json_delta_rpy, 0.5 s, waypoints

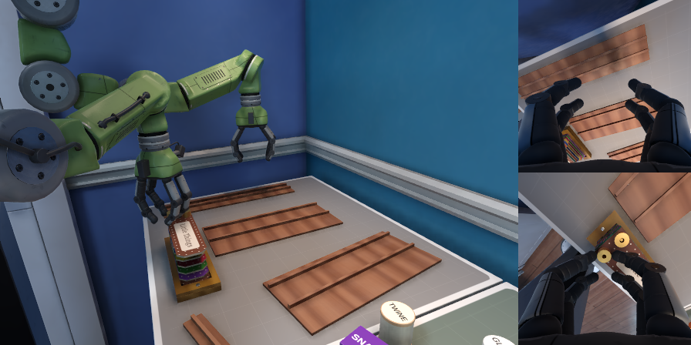R 239 70 97, 0 0 -100, 78 -63 0, 21, tips 19 -18 146, 18 19 146, -18 18 146, -18 -18 146. L 515 287 140, 0 0 -100, 94 -35 0, 67, tips 18 42 147, 18 -42 146, -18 -42 147, -18 42 147. Base. Camera 241 -589 386, 30 90 -31, 94 -33 -5

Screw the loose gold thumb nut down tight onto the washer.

{"right": {"position": {"x": 2.0, "y": -0.7, "z": 0.4}, "rotation": {"roll": -0.1, "pitch": 0.0, "yaw": 7.4}, "grip": 0.14, "thumb": {"thumb_x": 0.1, "thumb_y": 0.9, "thumb_z": 0.0}, "index": {"index_x": 0.0, "index_y": -2.0, "index_z": 0.0}, "middle": {"middle_x": 0.0, "middle_y": -1.3, "middle_z": 0.2}, "ring": {"ring_x": 0.0, "ring_y": 1.2, "ring_z": 0.5}}, "left": {"position": {"x": -0.1, "y": 0.0, "z": 0.1}, "grip": 0.54, "thumb": {"thumb_x": 0.2, "thumb_y": -0.3, "thumb_z": -0.1}, "index": {"index_x": 0.0, "index_y": 0.1, "index_z": 0.0}, "middle": {"middle_x": 0.0, "middle_y": -0.2, "middle_z": 0.2}, "ring": {"ring_x": 0.0, "ring_y": 0.2, "ring_z": -0.5}}}
